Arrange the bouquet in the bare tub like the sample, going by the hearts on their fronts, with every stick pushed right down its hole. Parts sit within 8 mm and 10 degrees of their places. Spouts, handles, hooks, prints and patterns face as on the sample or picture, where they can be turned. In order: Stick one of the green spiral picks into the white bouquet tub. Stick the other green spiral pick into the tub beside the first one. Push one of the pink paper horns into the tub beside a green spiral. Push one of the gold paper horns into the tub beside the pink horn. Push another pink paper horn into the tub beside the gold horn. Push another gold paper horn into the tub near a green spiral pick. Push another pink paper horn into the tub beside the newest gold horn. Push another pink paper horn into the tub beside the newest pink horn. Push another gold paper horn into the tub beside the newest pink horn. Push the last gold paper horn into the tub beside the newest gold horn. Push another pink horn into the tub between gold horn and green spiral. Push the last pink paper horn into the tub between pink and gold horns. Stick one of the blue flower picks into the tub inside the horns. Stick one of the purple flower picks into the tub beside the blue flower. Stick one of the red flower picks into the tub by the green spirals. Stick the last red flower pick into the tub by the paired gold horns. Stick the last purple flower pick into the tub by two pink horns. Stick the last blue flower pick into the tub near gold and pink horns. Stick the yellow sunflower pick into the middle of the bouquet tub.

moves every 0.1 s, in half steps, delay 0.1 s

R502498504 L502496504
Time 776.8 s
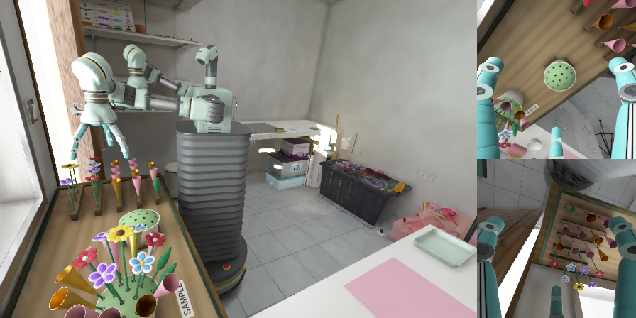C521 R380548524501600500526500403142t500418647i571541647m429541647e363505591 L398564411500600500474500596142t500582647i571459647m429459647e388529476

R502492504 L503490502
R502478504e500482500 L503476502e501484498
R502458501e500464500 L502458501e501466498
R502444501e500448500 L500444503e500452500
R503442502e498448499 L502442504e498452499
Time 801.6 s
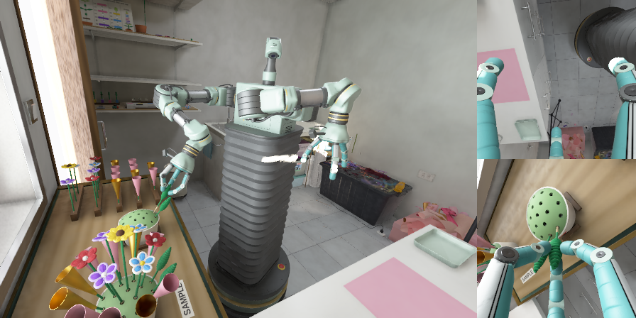C521 R442606427458580458563559550015t500483646i513507646m487507646e422529497 L581566419500600500421500562142t500582647i571459647m429459647e513520425

R497502500i492494496m508494496
hold
hold
R496508499t500510496i491493495m509493495
R494514495t500510495i490492494m510493494
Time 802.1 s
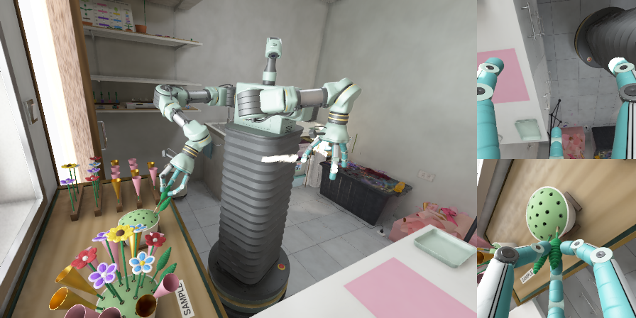C521 R442606427458580458563559550015t500483646i513507646m487507646e422530497 L581567419500600500421500562142t500582647i571459647m429459647e513520425

R489522492i489492494
R487526491
R485528489
R487526491
R490518493
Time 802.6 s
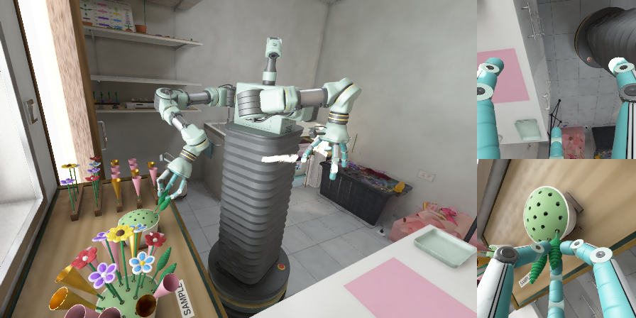C521 R439611424458580458563559550015t500483646i513507645m487507645e422534497 L581567419500600500421500562142t500582647i571459647m429459647e513520425

hold
hold
hold
R494506501t500508497i492494496m508495496
R498502503t500503499i497498499m503498499
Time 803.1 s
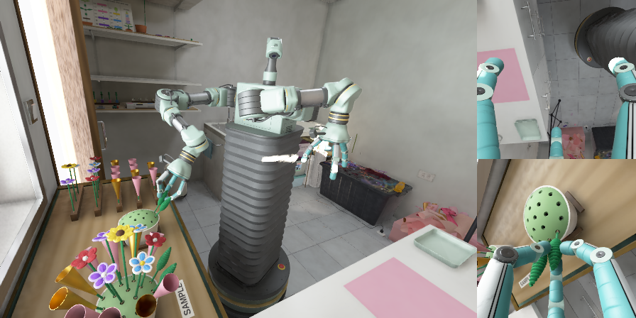C521 R439611424458580458563559550015t500483645i513507645m487507645e423534497 L581566419500600500421500562142t500582647i571459647m429459647e513521425

R499500504t500499500i501500500m499500500
R503496507t500498500i502501500m498501500
R508484513t500497500i503502500m497502500
R515468521t500496500i504502500m496502500
R527442534501500498500t500488501i512507501m489507501e495452504 Le499504502
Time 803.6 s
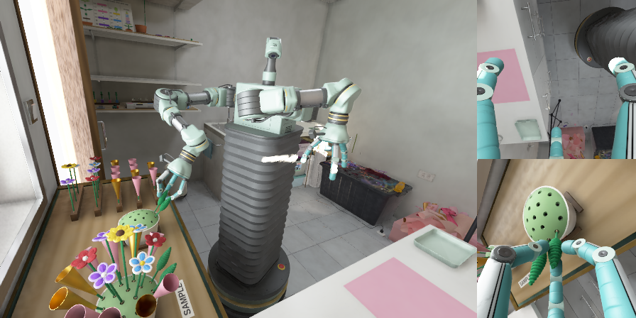C521 R440609425458581458563559551023t500479646i516508645m484509646e422532497 L581567418500600500421500562142t500582647i571459647m429459647e513520425

R532424548504502495500t500490501m490506501
R512426573511504488500i508505501m492505501
R481442595518506481500
R446470609524506473500
R427492612528508468500i501501500
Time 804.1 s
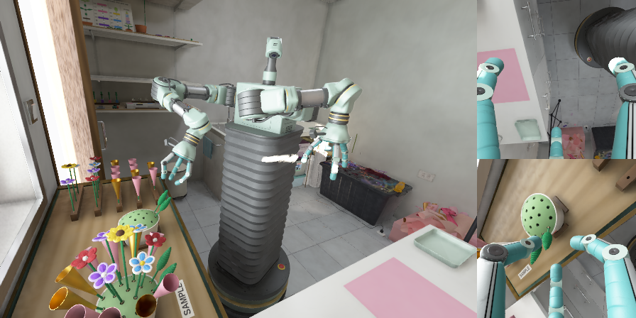C521 R441596441465587467569548553045t500469647i526515647m473515647e415521508 L581567419500600500421500562142t500582647i571459647m429459647e513520424

R413508610529508467500
R410516608529508467500
R410516605527508470500
R411514603524506473500e470502604
R414512603523506475500
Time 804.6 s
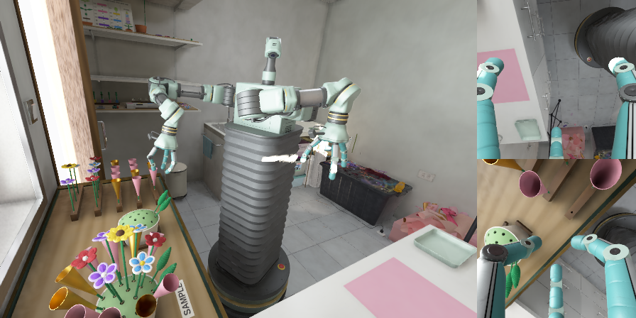C521 R422600465486598487581519556046t500469647i527515647m473515647e403523535 L581566419500600500421500562142t500582647i571459647m429459647e513520424

R416512600522506476500
R433514583518506481500
R452514559515504486500
R475512531509502491500
hold
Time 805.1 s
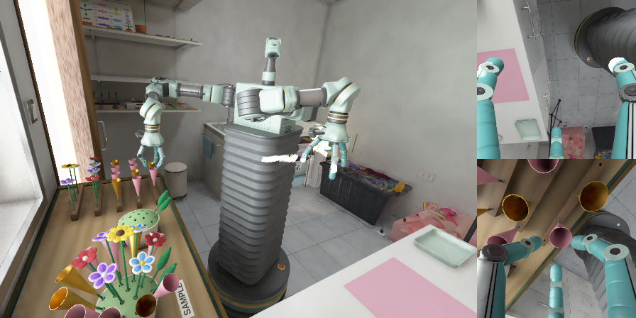C521 R409603482500600499584500554046t500469647i527515647m473515647e401523549 L581566419500600500421500562142t500582647i571459647m429459647e513520425

R500500503
hold
R503496502
R503500502
R503512502502500501500
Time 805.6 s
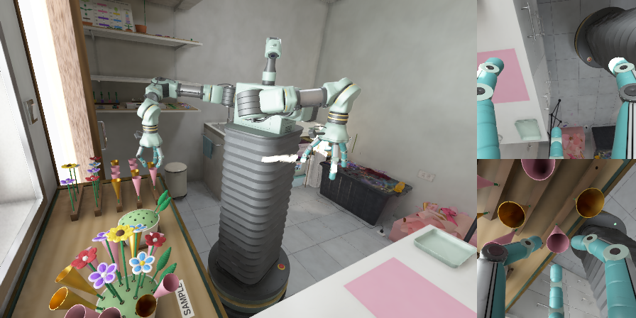C521 R409603482500600500584500554046t500469647i527515647m473515647e401523549 L581566419500600500421500562142t500582647i571459647m429459647e513520425

R503528502
R503538502
R503536502
R502524501
R502510501499500502500
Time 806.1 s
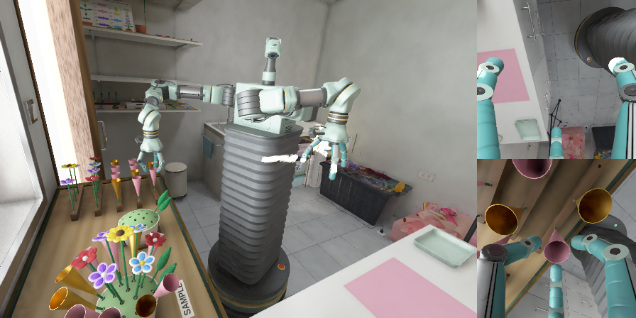C521 R409611482500600501584499554046t500469647i527515647m473515647e401527548 L581566419500600500421500562142t500582647i571459647m429459647e513520425

hold
R504496501
hold
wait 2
Rt500506500i496498500m505498500
hold
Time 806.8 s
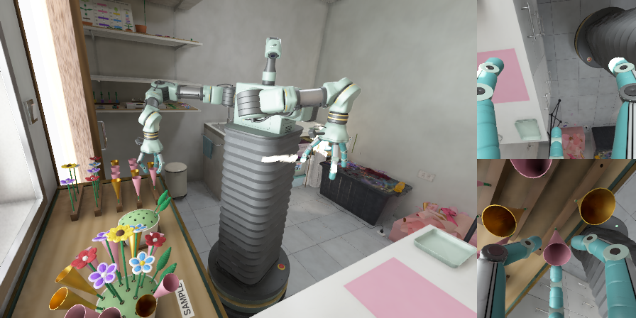C521 R409611482500600500584500554046t500469647i527515647m473515647e401527548 L581566419500600500421500562142t500582647i571459647m429459647e513520425

Rt500506500i496498500m505497500
Ri496498500m503498500
Rt500504499i496498499m504497499
Rt500501500i497498500m501499500
Rt500503499i497498499m504498499
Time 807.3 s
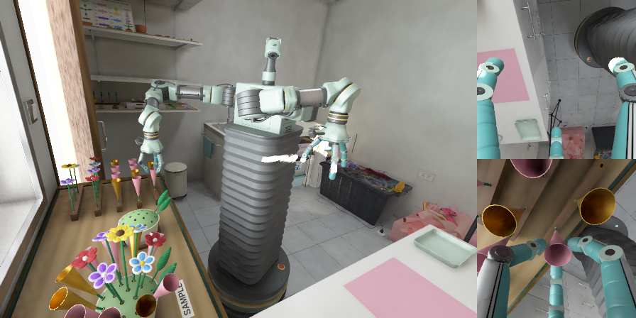C521 R409611482500600500584500554032t500477647i522513647m479512647e401527548 L581566419500600500421500562142t500582647i571459647m429459647e513520425

hold
Rt500504499i497498499
Rt500503499
hold
Rt500502499i498499499m502499499
hold
Rt500501499m501499499
Rt500502500i497499499m502498499
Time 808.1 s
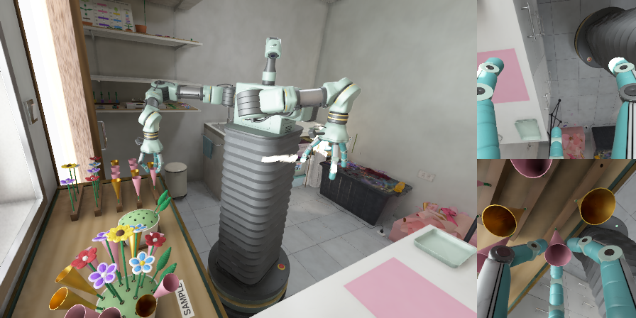C521 R409611482500600500584500554031t500478646i521512646m480512646e401527548 L581566419500600500421500562142t500582647i571459647m429459647e513520425

Ri497498499m503498499
R503498502t500503499
hold
Rt500502499i498499499
Rm502499499
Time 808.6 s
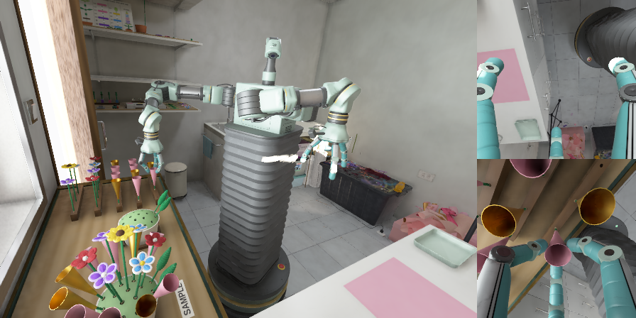C521 R409611482500600500584500554031t500478646i521512646m480512646e401528548 L581566419500600500421500562142t500582647i571459647m429459647e513520425

Ri497498499m503499499
hold
R502494501i496498499m503498499
R502474501
R503450502
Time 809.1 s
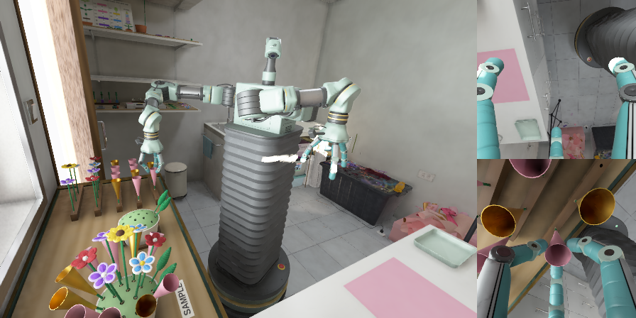C521 R409610482500600500584500554030t500478646i521512646m480512646e401527548 L581566419500600500421500562142t500582647i571459647m429459647e513520425

R506424502499500502500i497498499
R511412495493500503500
R527406473484502506500
R547412445474504509500
R564426418466504510500
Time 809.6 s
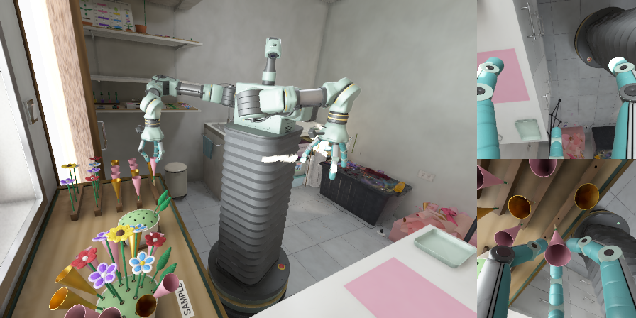C521 R412593478497600492585507553030t500478646i521512646m480511646e401519551 L581566419500600500421500562142t500582647i571459647m429459647e513520425

R573448402460504511500e506490455
R576470395456504513500
R576490392455504514500m503499499
R571508391456504513500
R563524395460504511500
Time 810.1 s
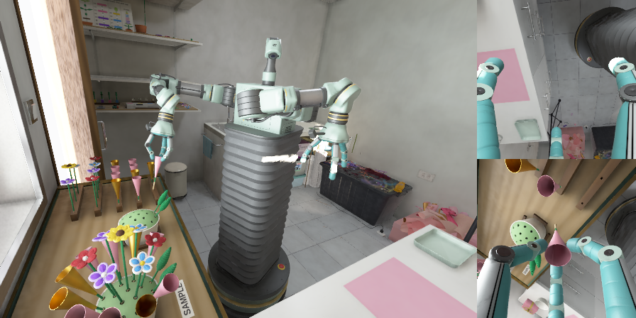C521 R427587455486592463584531545030t500478646i521512646m480512646e403520538 L581566419500600500421500562142t500582647i571459647m429459647e513521425

R544536416468504507500
R525540442479502505500
R509528470488502503500
hold
hold
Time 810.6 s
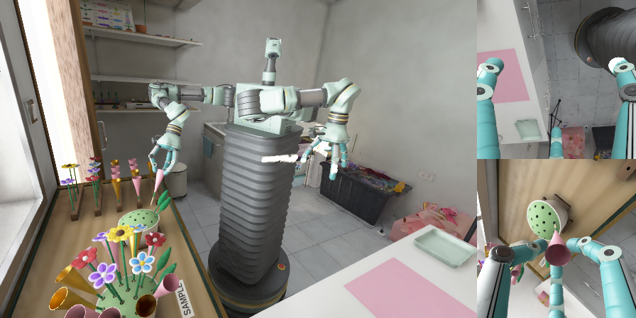C521 R432593441482584450583540538030t500478646i521512646m480512646e405529529 L581566419500600500421500562142t500582647i571459647m429459647e513520425

hold
R500498503
hold
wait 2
R499498502
hold
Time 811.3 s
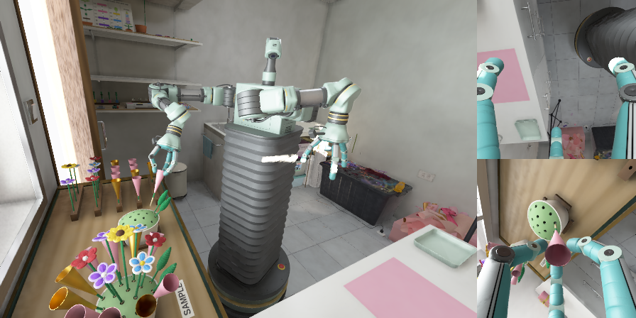C521 R432594442482584449583540537030t500478646i521512646m480512646e405529529 L581566419500600500421500562142t500582647i571459647m429459647e513520425

hold
hold
R503502500498498499500
R502506497
R500512493
R500514490
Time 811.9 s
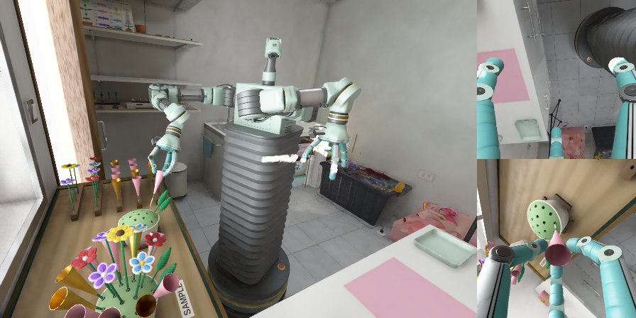C521 R431595441483584449583540538030t500478646i521512646m480512646e405530529 L581566419500600500421500562142t500582647i571459647m429459647e513520425

R500514490
R500512490
R498514489
R498520486
R498516489e505510486
